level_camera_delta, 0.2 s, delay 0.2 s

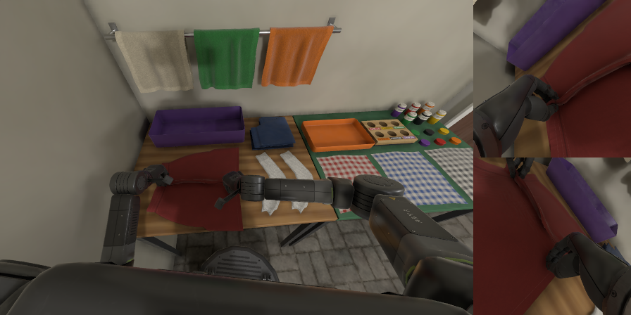R -23 623 297, 0 100 0, -54 0 84, 0, tips 15 41 123, 21 53 125, 4 53 125, -12 50 122, -27 52 109. L -305 620 336, 0 100 1, 7 1 -100, 0, tips 15 -41 123, 26 -54 126, 4 -56 126, -13 -48 122, -28 -50 109. Base. Head 5 52. Camera 1419, 0 80 61, 100 0 0

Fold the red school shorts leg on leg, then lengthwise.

R502500514500497500500t500499500i500501500m500501500r500501500l500499500 L500500500500500500500t504469484i493519491m501512494r500500500l500500500 B500500500
